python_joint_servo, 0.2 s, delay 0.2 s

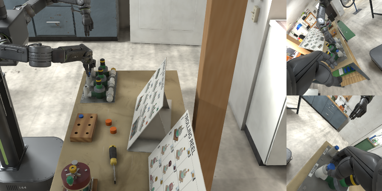R joints 101 35 -115 102 117 -37 -36, 480 -37 98, 0 0 -100, 8 100 0, 16, tips 12 24 105, 20 53 105, 5 53 105, -8 36 47, -18 34 43. L joints 116 77 -111 109 124 -65 -50, 443 281 203, 1 0 -100, -26 97 0, 31, tips 13 -17 105, 20 -61 105, 6 -61 105, -9 -34 55, -18 -32 50. Torso joints 736. Base. Camera 745 -1588 995, 3 82 -56, 100 -3 1
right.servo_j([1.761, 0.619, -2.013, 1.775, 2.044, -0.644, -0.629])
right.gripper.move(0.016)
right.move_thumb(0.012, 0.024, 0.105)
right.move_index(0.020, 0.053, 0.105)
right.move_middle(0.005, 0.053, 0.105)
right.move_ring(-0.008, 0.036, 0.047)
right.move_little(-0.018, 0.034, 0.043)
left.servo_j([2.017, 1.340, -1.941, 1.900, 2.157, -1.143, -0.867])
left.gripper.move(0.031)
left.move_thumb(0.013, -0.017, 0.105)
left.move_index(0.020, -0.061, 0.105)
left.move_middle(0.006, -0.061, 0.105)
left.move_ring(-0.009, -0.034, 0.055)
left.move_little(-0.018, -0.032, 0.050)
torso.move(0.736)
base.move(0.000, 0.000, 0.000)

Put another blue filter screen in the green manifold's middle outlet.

right.servo_j([1.734, 0.615, -2.020, 1.768, 2.027, -0.624, -0.634])
right.gripper.move(0.001)
right.move_thumb(0.014, 0.041, 0.100)
right.move_index(0.018, 0.044, 0.102)
right.move_middle(0.005, 0.045, 0.102)
right.move_ring(-0.008, 0.035, 0.048)
right.move_little(-0.018, 0.035, 0.043)
left.move_middle(0.005, -0.061, 0.105)
